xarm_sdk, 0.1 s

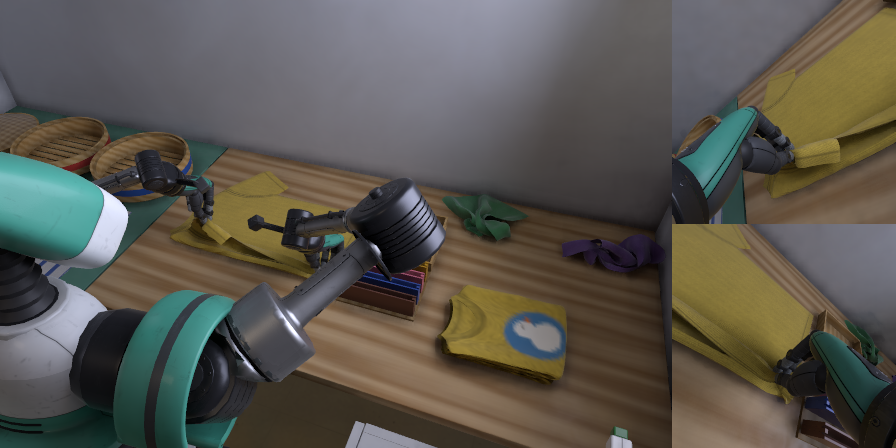R 533 -194 863, 0 0 -100, 99 -11 0, 0, tips 15 41 124, 23 51 126, 6 51 126, -12 47 122, -28 49 109. L 583 93 912, -1 0 -100, -99 12 1, 0, tips 14 -38 125, 21 -50 125, 5 -50 125, -12 -47 122, -28 -49 109. Base. Camera -241 -473 1680, 73 22 -65, 26 -96 -3
right.set_servo_cartesian([532.8, -194.4, 862.7, -179.7, 0.1, 83.7])
right.set_gripper_position(0)
right.move_thumb(14.7, 41.3, 124.5)
right.move_index(22.8, 51.1, 126.0)
right.move_middle(6.4, 51.3, 126.2)
right.move_ring(-12.5, 47.2, 122.0)
right.move_little(-27.7, 49.2, 109.4)
left.set_servo_cartesian([583.0, 93.0, 911.9, 179.7, -0.3, -96.9])
left.set_gripper_position(0)
left.move_thumb(14.0, -38.4, 124.8)
left.move_index(20.9, -49.6, 125.4)
left.move_middle(4.6, -49.6, 124.6)
left.move_ring(-12.5, -47.2, 122.0)
left.move_little(-27.6, -49.2, 109.5)
base.move(0.0, 0.0, 0.0)

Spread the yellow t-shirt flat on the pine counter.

right.set_servo_cartesian([532.5, -194.6, 862.9, -179.7, 0.1, 83.7])
right.set_gripper_position(3)
right.move_thumb(19.4, 76.6, 104.7)
right.move_index(18.7, 30.7, 116.6)
right.move_middle(4.9, 39.1, 119.5)
right.move_ring(-12.5, 47.1, 122.0)
right.move_little(-27.6, 49.1, 109.4)
left.set_servo_cartesian([599.7, 90.9, 897.9, 180.0, -0.3, -97.0])
left.move_thumb(19.8, -75.0, 106.1)
left.move_index(19.0, -29.5, 116.0)
left.move_middle(4.9, -41.3, 120.4)
left.move_ring(-12.4, -47.9, 121.9)
left.move_little(-27.5, -49.2, 109.5)
base.move(-0.1, 0.0, 0.0)
